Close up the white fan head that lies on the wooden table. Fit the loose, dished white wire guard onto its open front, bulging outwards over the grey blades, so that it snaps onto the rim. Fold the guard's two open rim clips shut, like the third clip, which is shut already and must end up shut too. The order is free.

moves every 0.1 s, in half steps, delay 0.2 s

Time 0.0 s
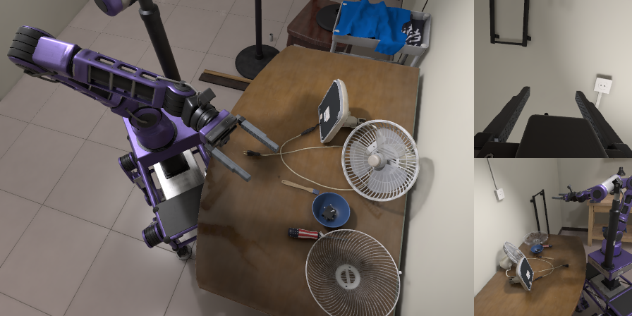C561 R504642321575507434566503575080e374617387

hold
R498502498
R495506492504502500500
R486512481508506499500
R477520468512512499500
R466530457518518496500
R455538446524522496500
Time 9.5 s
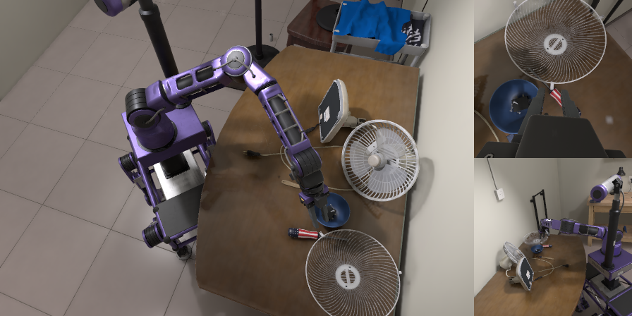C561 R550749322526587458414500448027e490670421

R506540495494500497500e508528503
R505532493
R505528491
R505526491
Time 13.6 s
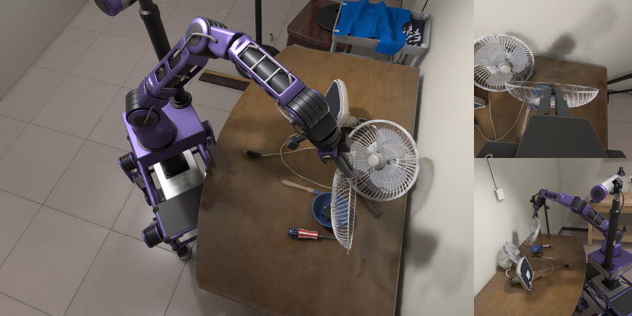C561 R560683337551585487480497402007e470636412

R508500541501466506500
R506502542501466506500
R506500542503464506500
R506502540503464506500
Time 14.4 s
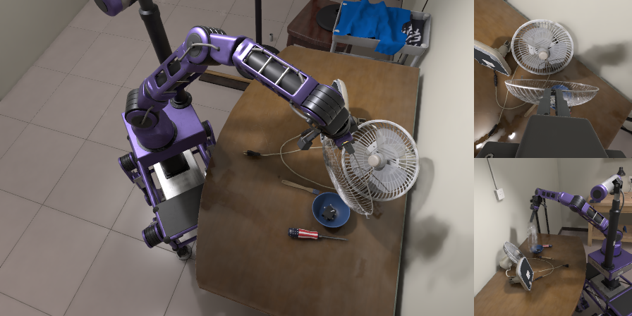C561 R563684355542590514534499406007e471637404

R501500506
hold
hold
R501518508
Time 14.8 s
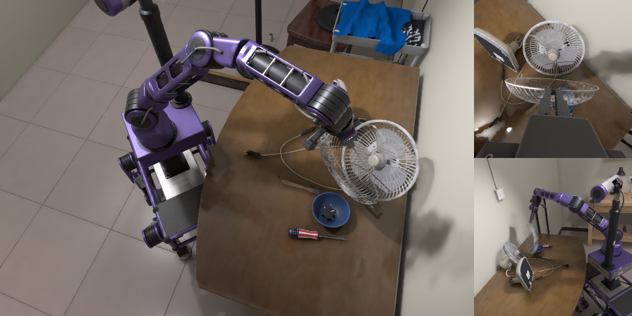C561 R563683358540590518541500409007e472638403

R504540516498502500500
R508562521
R510574519
R511572513e516518517
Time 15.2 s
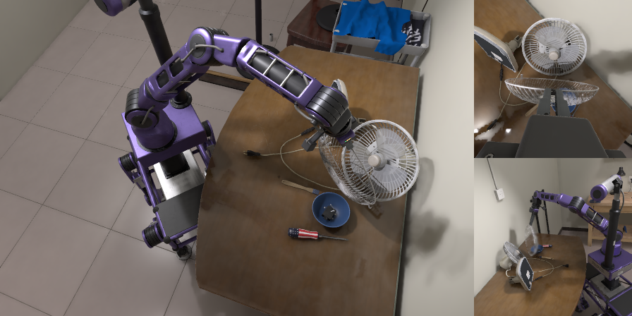C561 R564691361540590517540499408007e472638407

R511558507
R511538505
R511518505
R511506505
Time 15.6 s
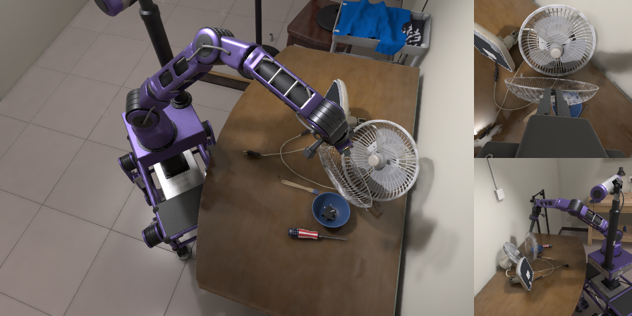C561 R567704363540590517540500408007e475641410

R511500505
R513498507502500498500
R517496508502500496500
R531492513503500490500
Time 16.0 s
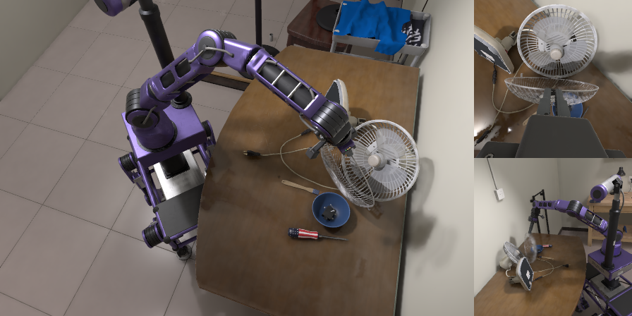C561 R569705364541590518540500408007e476643409

R546490518507500485500
R554490523508500483500
R559492524508500481500e512516497
R561494528508500479500
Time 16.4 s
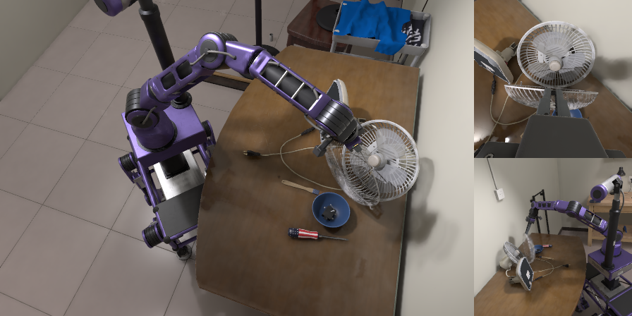C561 R578704368548585521540500408007e477644408

R563498526508500479500
R561502524508500479500
R561504524508500479500
R559506526510500479500
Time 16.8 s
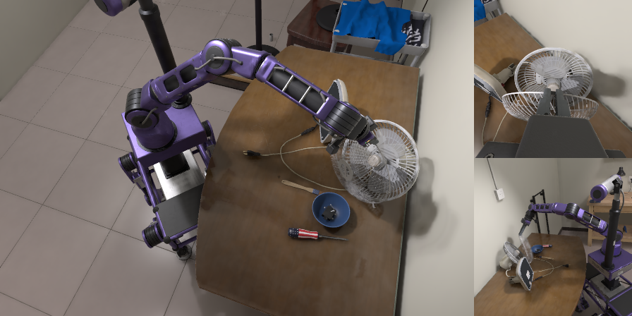C561 R591703374559576526540500408007e480649406

R559508526510500479500e518528494
R557512525508500479500
R557514525508500481500
R548514519506500483500
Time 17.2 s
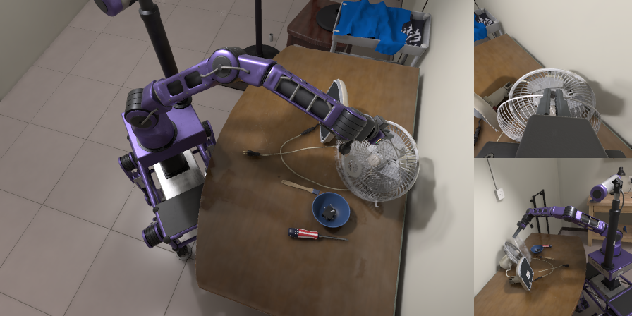C561 R604706380570565531540500408008e484655404

R540512516506500483500
R523506510
hold
R500498502
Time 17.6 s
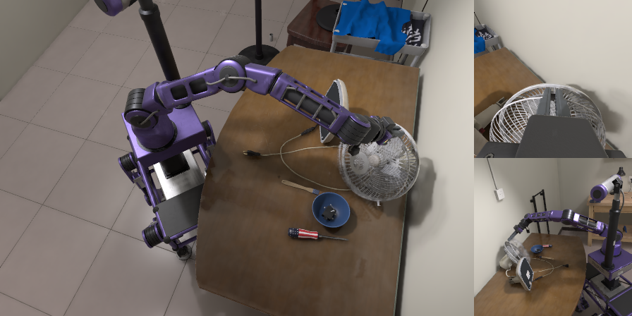C561 R612709383576556533540500408007e487660402

hold
R502498502
R511504507500502498500
R521512510
R527516513
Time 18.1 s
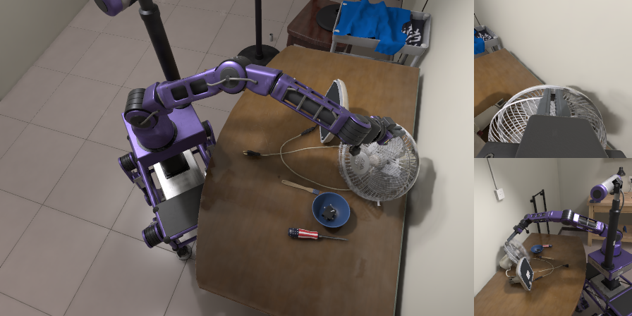C561 R612709383576556533540500408007e487661402

R525516510502502500500
R519512506
R512506501
R510502497
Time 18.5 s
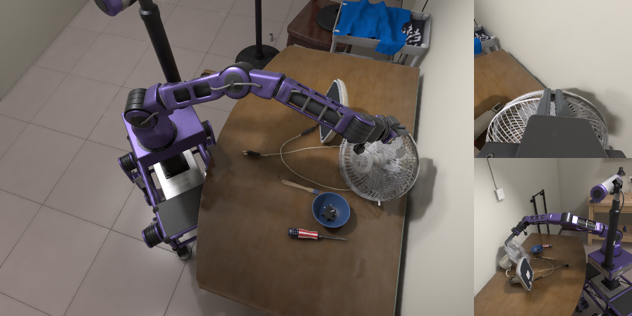C561 R618712386576556532539500408007e490667401

R510498497500500498500
R510498495
R510498495
R508496497
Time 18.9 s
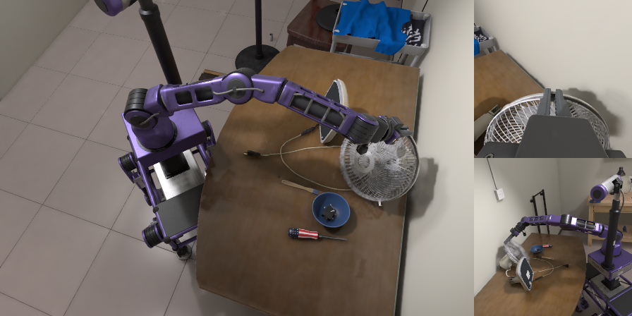C561 R620713385576556532538500408007e491670399

R508498499
R508500501
hold
hold
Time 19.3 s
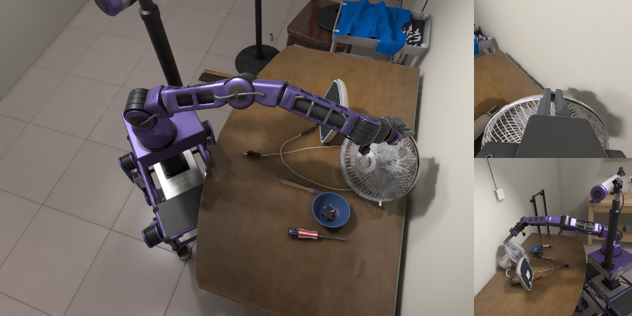C561 R621713385576556532539501408007e491673397

R502496498
R500494498500498498500
R500494498
R502496498
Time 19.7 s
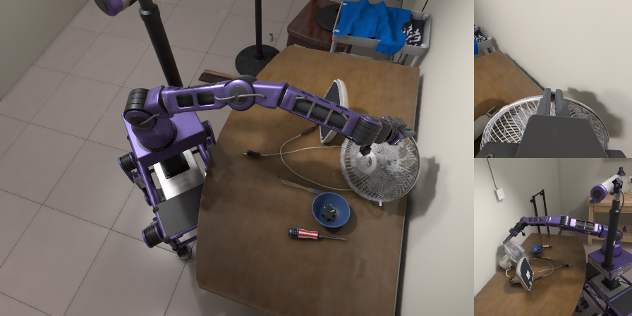C561 R621713385576556532539501408007e491673396

R504500500
R504500500
hold
hold
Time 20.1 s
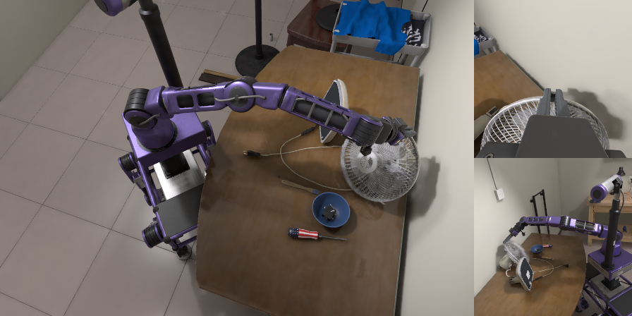C561 R622712385576556533540500408007e491674396

hold
hold
R502500500498500500510
hold
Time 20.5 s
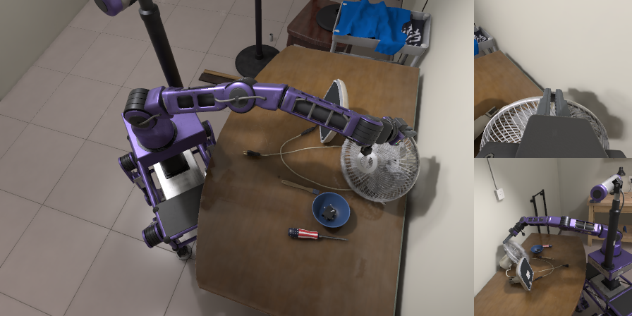C561 R622712385576556533539500408007e491674396

R502500500500500500500
R500504500
R496498500
R488486501
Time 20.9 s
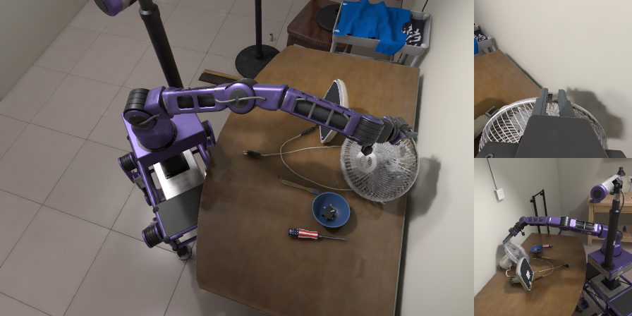C561 R622713384576557533539500408017e492675395

R486482499
R492490501
hold
hold
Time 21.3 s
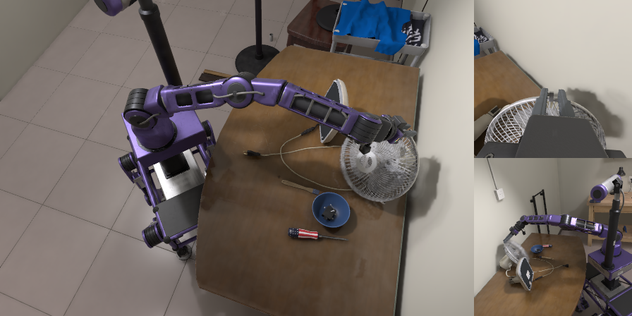C561 R620710384576556533539500408017e490670397

R500500500500500500483
hold
hold
hold
R502502500
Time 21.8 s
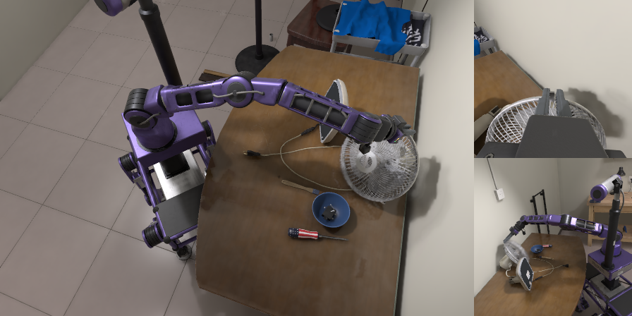C561 R620710385576556533539500408000e490670398

R506506503
R511508505
R513508505
R512510503
